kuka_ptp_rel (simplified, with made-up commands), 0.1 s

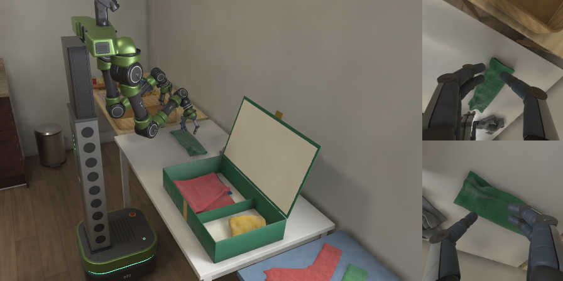R joints -33 15 97 -42 -105 -105, 511 -25 134, 1 0 -100, -56 83 0, 53, tips 0 -35 146, 12 34 147, -12 35 147. L joints 1 -1 131 -14 -92 -164, 463 257 211, 0 1 -100, 93 38 0, 25, tips 0 21 145, 12 -21 146, -12 -21 146. Torso joints 678. Base. Camera -358 -1929 1185, 42 78 -47, 89 -45 5

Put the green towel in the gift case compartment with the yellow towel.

R: PTP_REL {A1 -0.57, A2 1.61, A3 -3.59, A4 0.27, A5 -1.08, A6 4.33}
R: GRIP(53.4)
L: GRIP(24.5)
